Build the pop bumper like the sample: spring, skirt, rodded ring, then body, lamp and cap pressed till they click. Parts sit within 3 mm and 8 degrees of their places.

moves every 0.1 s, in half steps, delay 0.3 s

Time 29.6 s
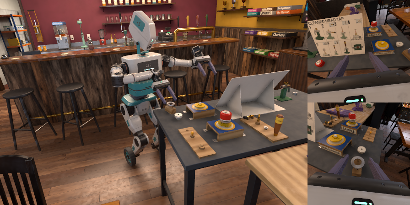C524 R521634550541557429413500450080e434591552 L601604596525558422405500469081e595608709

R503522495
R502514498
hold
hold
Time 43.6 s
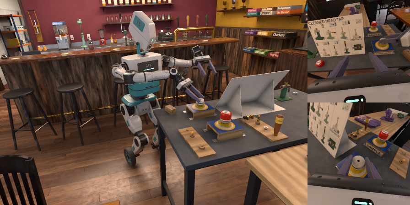C524 R571628537565557450439500421049e453591559 L601604596525558422405500469081e595609709

R500544498
hold
R500544498506502509500
hold
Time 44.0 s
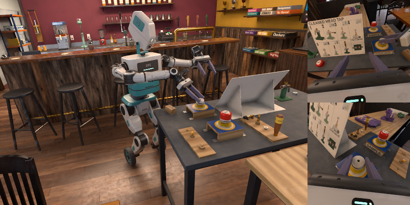C524 R572629537565557450439500421049e454591559 L601603597526557422405500469081e595608709

hold
R500544498
hold
hold
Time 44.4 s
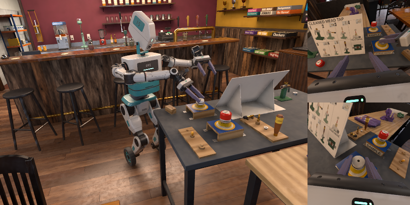C524 R572629537564558450439500421049e454591559 L601603597526557422405500469081e595609709

R500550498
R500554498508500509500
hold
hold
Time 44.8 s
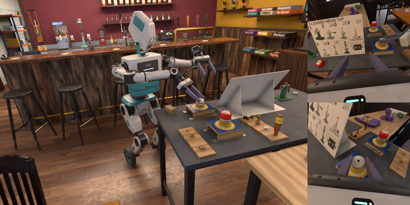C524 R572629537564558450439500421049e454591559 L601603597526557422405500469081e595609709

hold
R500538498505500505500
R500528498503500504500
R500520498502500502500e502500500
